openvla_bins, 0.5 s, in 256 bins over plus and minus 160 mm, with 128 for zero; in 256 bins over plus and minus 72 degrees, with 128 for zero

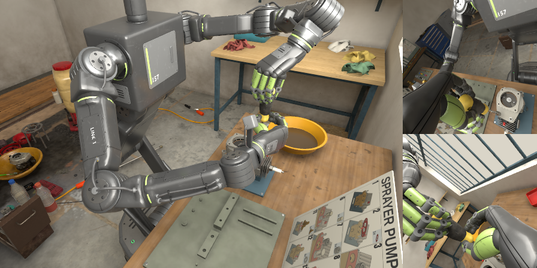R 173 -44 701, -4 -55 83, 100 1 5, 18, tips 15 33 124, 23 65 125, 7 67 124, -10 41 62, -22 40 56. L 172 -103 679, 1 80 61, 95 -20 24, 23, tips 11 -28 124, 22 -65 125, 5 -66 126, -12 -59 122, -28 -61 109. Base. Camera 1476, -2 -80 -60

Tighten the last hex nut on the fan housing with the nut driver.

128 128 128 128 128 128 113 128 117 128 128 136 129 128 134 129 128 128 130 128 128 130 128 128 128 128 135 134 20 129 127 128 128 128 128 128 128 128 128 128 128 128 128 128 128 128 128
